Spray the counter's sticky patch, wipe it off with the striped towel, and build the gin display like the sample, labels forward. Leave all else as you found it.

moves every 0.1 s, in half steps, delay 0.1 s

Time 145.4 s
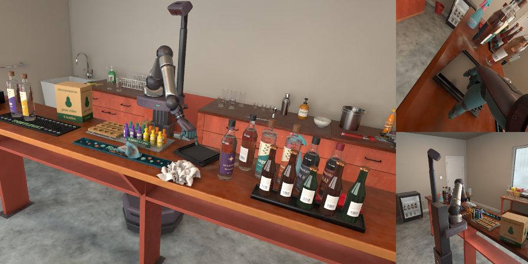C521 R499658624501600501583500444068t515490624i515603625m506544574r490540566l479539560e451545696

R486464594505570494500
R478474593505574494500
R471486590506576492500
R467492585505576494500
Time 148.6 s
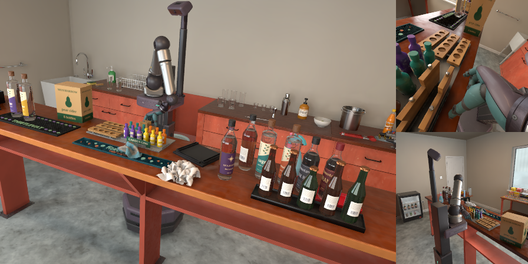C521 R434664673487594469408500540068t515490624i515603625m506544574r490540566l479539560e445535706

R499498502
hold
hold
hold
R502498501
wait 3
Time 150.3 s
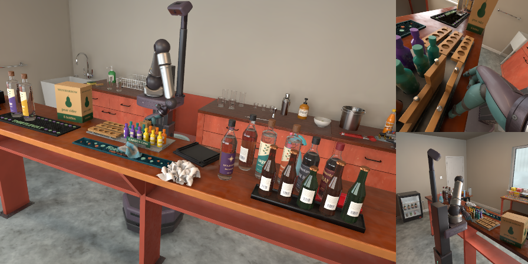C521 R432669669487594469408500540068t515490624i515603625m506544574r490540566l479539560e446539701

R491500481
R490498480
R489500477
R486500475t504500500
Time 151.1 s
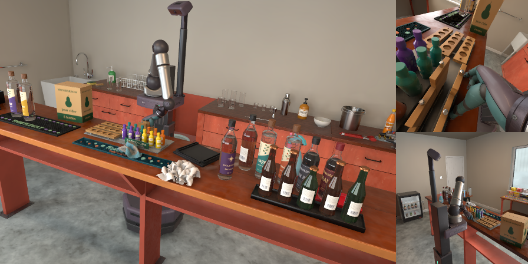C521 R430669663487594469408500540068t513489623i514601625m506544574r490540566l479539560e444541699

R488498476t506501501i503503500
R488498476t507501501e504506495
R488500476t506502500i503503499e504506495
R488500476e502506494
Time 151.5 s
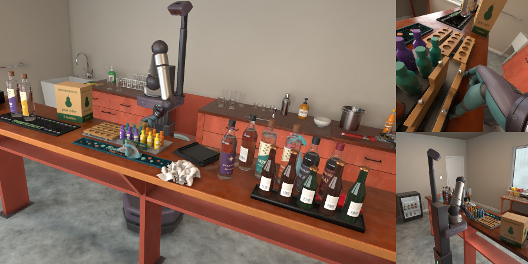C521 R428669659487594469408500540069t515489623i516603624m506544574r490540566l479539560e444541698

R488500476i502502500e496506492
R488498476t505501501
R487498478
R488498479t505501501i501500500
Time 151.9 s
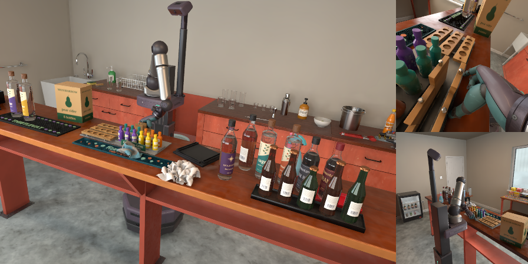C521 R427669656487594469408500540069t515490624i516604624m506544574r490540566l479539560e443542697

R490498483
R494500488499500502500i501500500
hold
hold
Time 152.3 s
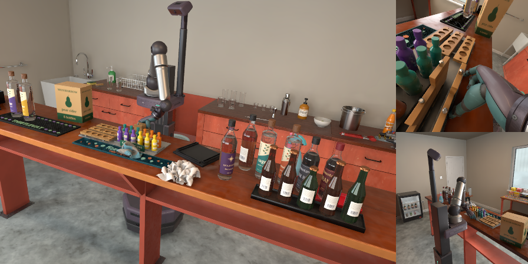C521 R426669654487594469408500539069t514490624i515604624m506544574r490540566l479539560e442543696

Ri501499500
hold
R495500494
R493500490t507501501i502499501
R492500487
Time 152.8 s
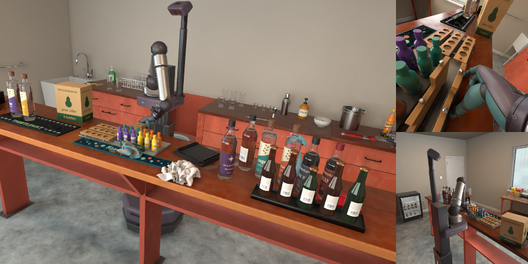C521 R426669654487594469408500539069t514490624i514604624m506544574r490540566l479539560e442543696

R490500483i503497501
R490500480t508501501i503496501
R490500480i503495501
R490500480t509502501i503495502
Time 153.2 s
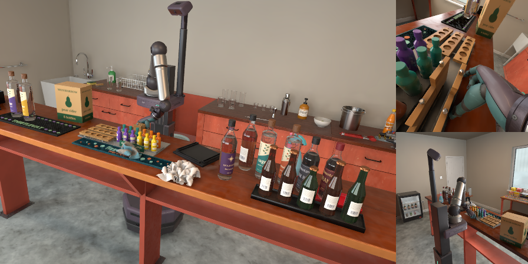C521 R425669652487594469408500539069t514489623i514602624m506544574r490540566l479539560e442543695

R491500481i503494502
R491500481t509503501i503493502
R490500480i503492502
R491500481t510503501i503491502
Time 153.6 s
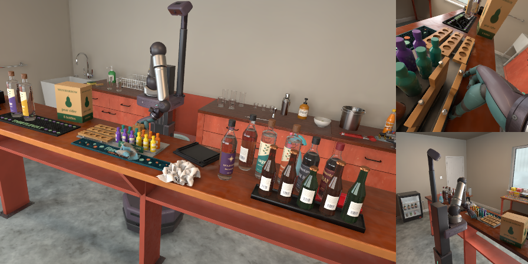C521 R424669650487594469408500539068t514489623i515600625m506544574r490540566l479539560e441544695

Ri503491502
Rt509505501
Rt509505502i502492502
Ri502492502
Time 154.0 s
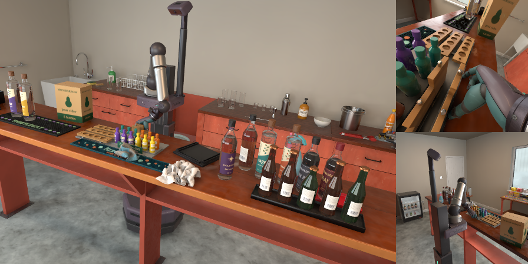C521 R423669649487594469408500539066t516488623i516596626m506544574r490540566l479539560e441544694

Rt508506502
hold
Rt507506502
R497496500i501495501
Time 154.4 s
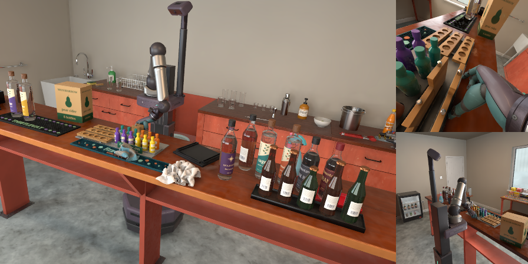C521 R423669649486594469408500539065t516489623i516595627m506544574r490540566l479539560e441544694

R502490514t507506502
R497482528
R475482541t504505501i501498500
R447486548t498500500i499508499
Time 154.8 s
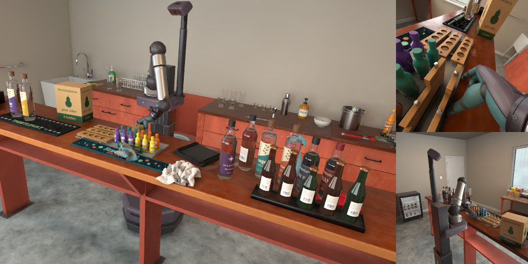C521 R423667651487594469408500539057t523495625i517590627m506544574r490540566l479539560e440542697

R416490550t493496499i498512498
R399496550i498511497
R390498548500498500500t495497499i499506498
R389498550e468482516
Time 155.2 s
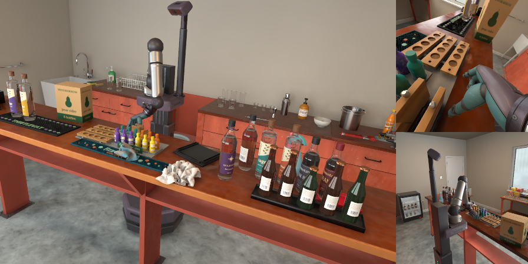C521 R408666659487594469408500539065t516491624i515599626m506544574r490540566l479539560e435538700

R389498550e469486515
R389498550e469488512
R391500547e467492508
R396502543
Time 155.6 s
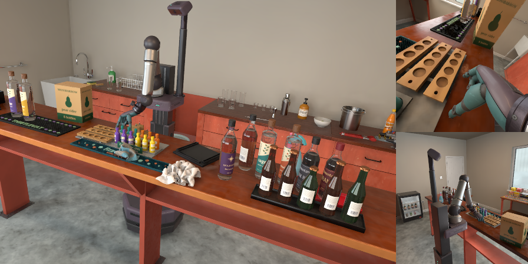C521 R390666667487594468408500538066t515491624i515600625m506544574r490540566l479539560e429535702

R414510536
R433516523
R455516507
R469512492500498500500
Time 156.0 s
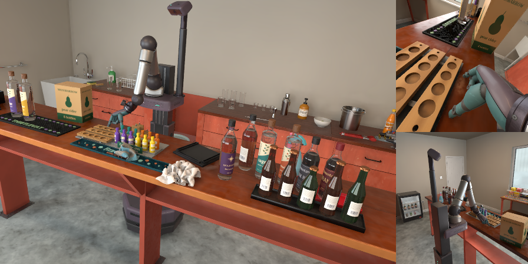C521 R378668671487594469408500539066t515491624i515600625m506544574r490540566l479539560e425537701

R477506483
R481502481500496500500
R485500484500496500500
R486498482499494502500
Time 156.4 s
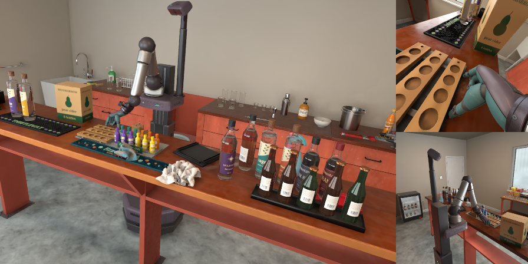C521 R375669668488594469407500537067t514490624i513600625m506544574r490540566l479539560e423538699

R484500478497494500500i502504499
R482500477498494499500t503500500i503505499
R483500475498494499500
R483498475500492500500t504500500i504505499
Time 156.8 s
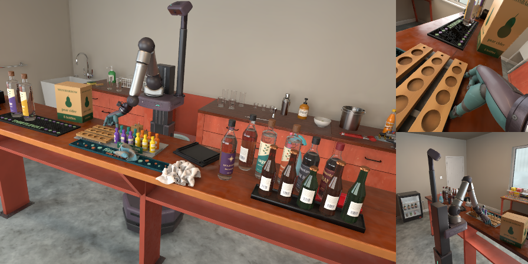C521 R372669665489594468406500535067t512491624i513602625m506544574r490540566l479539560e422539699

R485498477499492502500t505499500i505504499
R485498477499492502500
R485500477
R486498475500494500500t505498500i504503500
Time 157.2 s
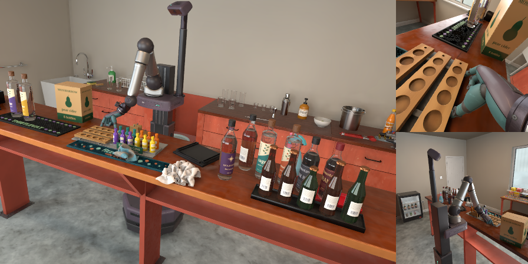C521 R370669662489594468405500531068t513491624i515604624m506544574r490540566l479539560e421540698

R486498475500492500500t506498500i504502500
R488498476
R491500481
Rt506497499i503500500
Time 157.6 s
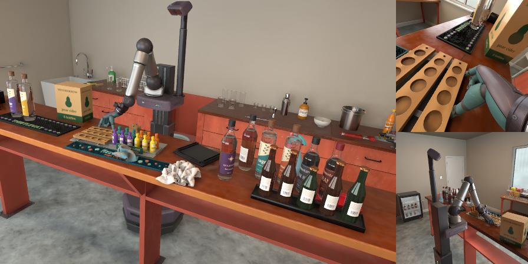C521 R368669659491594468404500528068t514491624i516605624m506544574r490540566l479539560e420540697

R498500493497498500500
Rt506497499
Rt506497499i501500500
hold
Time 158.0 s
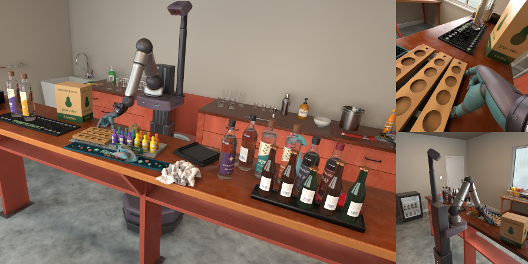C521 R368669658491594467404500527069t516490623i517605624m506544574r490540566l479539560e420540697

R501498498i500499500
Rt504499499
Ri499499500
Rt505501500
Rt506503501
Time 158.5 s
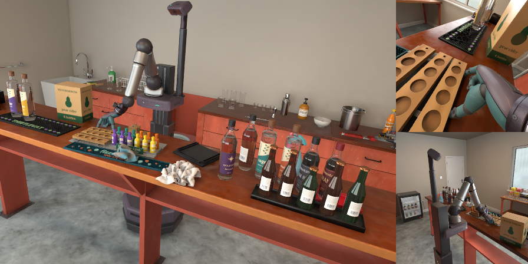C521 R368669658491594467404500527068t517490623i516604624m506544574r490540566l479539560e420540697

R502496501t506504501i499500500
R503486510
R506470522t506503501
R508460533t505501500
R510456537t497498500
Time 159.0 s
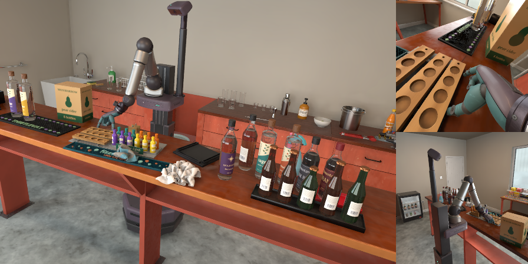C521 R369666660491594467404500527065t522494624i516604624m506544574r490540566l479539560e421537701

R507466530t493497500
Rt493497500
hold
hold
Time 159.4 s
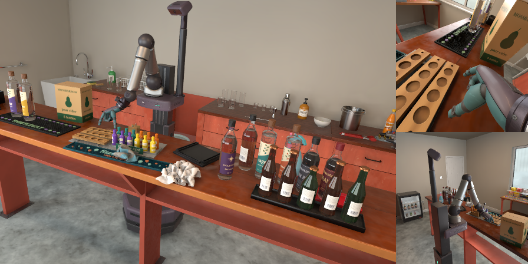C521 R370662664491594467404500527068t516490624i516604624m506544574r490540566l479539560e421534705

hold
hold
Rm500500504r500500501
Rt500499499i502501500m499501520r500498512l500499504
Rt500498500i504502501m498522542r498508537l501500525
